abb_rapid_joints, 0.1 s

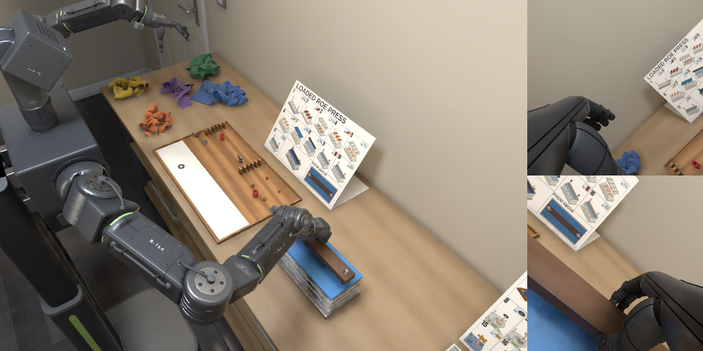R joints 56 71 -70 95 60 -45 32, 552 -389 158, 0 1 -100, 100 1 0, 32, tips 13 18 104, 21 62 105, 6 62 105, -9 36 47, -18 35 42. L joints 138 79 -115 113 83 -64 31, 512 345 452, 20 -2 -98, -98 9 -20, 81, tips 13 10 103, 18 -89 104, 3 -90 105, -11 -90 102, -24 -88 86. Torso joints 860. Base. Camera 69 -852 1082, 39 58 -71, 83 -56 0
T_ROB_R: MoveAbsJ [55.8,71.1,-69.6,95.2,59.8,-45.2,32.1], vmax, fine, tool0;
T_ROB_R: g_MoveTo 31.8;
T_ROB_R: Set_thumb [13.4,17.5,104.4];
T_ROB_R: Set_index [20.6,61.7,105.2];
T_ROB_R: Set_middle [6.3,62.2,105.1];
T_ROB_R: Set_ring [-8.9,36.2,46.7];
T_ROB_R: Set_little [-18.4,35.0,42.4];
T_ROB_L: MoveAbsJ [137.6,78.6,-114.9,112.8,83.1,-64.0,31.3], vmax, fine, tool0;
T_ROB_L: g_MoveTo 80.6;
T_ROB_L: Set_thumb [12.6,10.3,103.3];
T_ROB_L: Set_index [17.7,-89.0,104.3];
T_ROB_L: Set_middle [3.3,-89.5,105.2];
T_ROB_L: Set_ring [-10.5,-90.1,102.1];
T_ROB_L: Set_little [-23.7,-87.9,85.7];
Set_torso [859.9];
Set_base [0.0,0.0,0.0];

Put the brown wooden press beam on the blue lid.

T_ROB_R: MoveAbsJ [53.9,69.8,-70.4,93.4,57.9,-42.7,33.1], vmax, fine, tool0;
T_ROB_R: g_MoveTo 16.9;
T_ROB_R: Set_thumb [17.4,51.6,90.4];
T_ROB_R: Set_index [18.4,44.3,100.5];
T_ROB_R: Set_middle [5.0,45.0,99.1];
T_ROB_R: Set_ring [-9.1,36.4,46.4];
T_ROB_R: Set_little [-18.0,34.6,42.7];
Set_base [0.0,0.1,0.0];
